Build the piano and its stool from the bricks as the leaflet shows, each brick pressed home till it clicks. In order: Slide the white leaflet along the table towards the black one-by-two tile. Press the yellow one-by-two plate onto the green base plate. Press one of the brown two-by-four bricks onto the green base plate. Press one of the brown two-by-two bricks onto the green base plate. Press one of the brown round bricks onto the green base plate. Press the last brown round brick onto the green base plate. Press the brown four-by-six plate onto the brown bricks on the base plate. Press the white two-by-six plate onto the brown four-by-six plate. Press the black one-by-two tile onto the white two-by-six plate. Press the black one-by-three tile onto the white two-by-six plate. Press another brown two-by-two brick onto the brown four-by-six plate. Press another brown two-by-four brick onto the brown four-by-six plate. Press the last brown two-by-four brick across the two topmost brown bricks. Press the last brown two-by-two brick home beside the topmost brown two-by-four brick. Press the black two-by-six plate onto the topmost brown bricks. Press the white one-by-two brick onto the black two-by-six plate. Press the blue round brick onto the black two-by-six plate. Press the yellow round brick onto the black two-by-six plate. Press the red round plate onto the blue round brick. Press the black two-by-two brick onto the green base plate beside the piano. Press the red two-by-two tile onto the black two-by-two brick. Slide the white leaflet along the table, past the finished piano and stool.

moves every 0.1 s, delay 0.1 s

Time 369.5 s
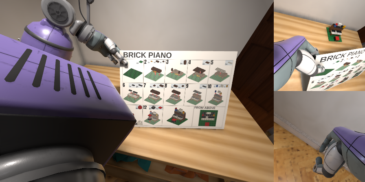C540 R631516165500600500598500482007t517531607i518563608m506544574r490540566e546486127 L486541342570556457485452413000t515461624i523447625m507448625r490457556e412561314 E560540

L455500503500499500500e474489467
L456500503e475486466
L462500503e479484470
L469500502500499501500e486487478
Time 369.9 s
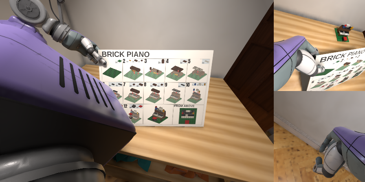C540 R631516165500600500598500482007t517531607i518563608m506544574r490540566e546486127 L467540343571556458486452413000t515461624i523447625m507448625r490457556e402557300 E560540

L476500501e490489483
L482500501e492490486
L491500501e495493492
hold
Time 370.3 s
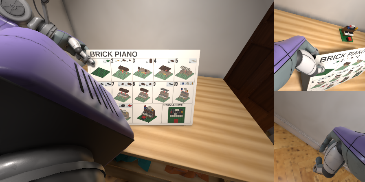C540 R631516165501600500598500482007t517531607i518563608m506544574r490540566e546486127 L457541344571557458487452413000t515461624i523447625m507448625r490457556e396552291 E560540

L500500500
hold
Lt499490496i499504498m499506497
L500500501t500497499i500501500m500502499
L499500501t500501500i500499500m500499500
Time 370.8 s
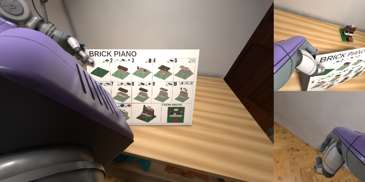C540 R631515165500600500598500482007t517531607i518563608m506544574r490540566e546486127 L457540344571557458487452413000t515461624i523447625m506448625r490457556e396551291 E560540

L498499501t500501500i500498500m500498500
L497497502t500501500i500498500m500498500
L492493505t500502500i500497500m500498500
L486489508t500505500i500494500m500493500r500501501e497487501
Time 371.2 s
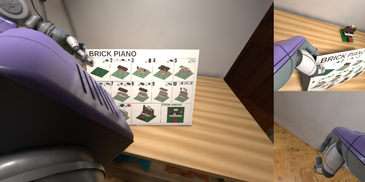C540 R631515165500600500598500482007t517531607i518563608m506544574r490540566e546486127 L456539345571557458487452413003t515464624i523444625m507446625r490457556e396551291 E560540

L481485511t500510500i500489500m500487500r500501505e495478500
L477481513t500515500i500485500m500483500r500503506e494474501
Re500501500 L476477514t500517500i500483500m500482500r500502506e496471503
L479474513t500513500i500487500m500487500r500501505e500474509
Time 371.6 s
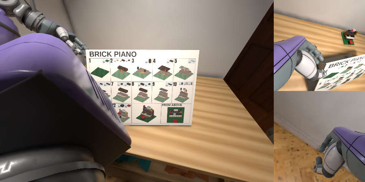C540 R631516165500600500598500482007t517531607i518563608m506544574r490540566e546486127 L448534349571557458487452413025t515473624i523433625m507434625r490459560e394542292 E560540

L482470511t500507500e502475511
L486468508r500500502e504477513
L491472505r500500501
L496479503
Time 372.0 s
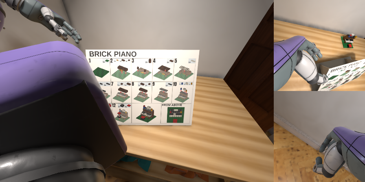C540 R631516165500600500598500482007t517531607i518563608m506544574r490540566e546486127 L440519354571557458487452413050t515486624i523421625m507421625r490460565e395531297 E560540

L499489501
hold
L500500500
hold
